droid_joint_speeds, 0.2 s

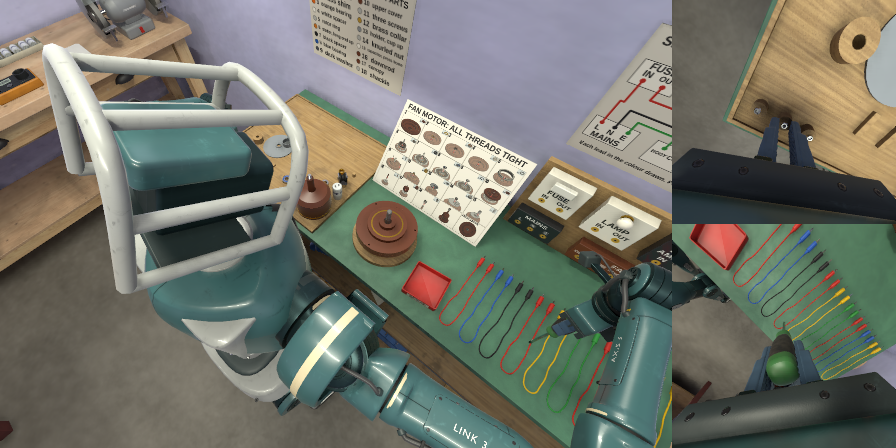R joints 118 83 -111 92 -86 97 -54, 401 -508 272, 0 0 -100, 89 -46 0, 29. L joints 50 84 -79 71 -85 62 3, 344 621 42, -1 0 -100, 30 -95 -1, 15. Torso joints 448. Base. Camera -10 -288 928, 36 37 -85, 67 -74 -3

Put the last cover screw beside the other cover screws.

[0.00, 0.00, 0.00, 0.00, 0.00, 0.00, 0.00, 1.00, -0.01, -0.01, 0.00, -0.01, 0.00, -0.01, 0.00, 0.79, 0.000, 0.000, 0.000, 0.00]
